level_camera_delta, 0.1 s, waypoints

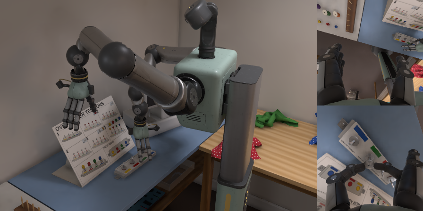R -74 980 1539, 0 100 0, 33 0 -94, 18, tips 0 -20 129, 23 91 138, 0 15 130, -23 91 138. L -268 619 1195, 0 100 0, 40 0 92, 126, tips 0 76 145, 23 -74 147, 0 -74 147, -23 -74 147. Base. Camera 1047, 1 43 90, 100 -2 0

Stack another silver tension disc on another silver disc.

R500503500499501500485t500503499i500500500m500495497r500500500 L500500500500500500500 B500500500
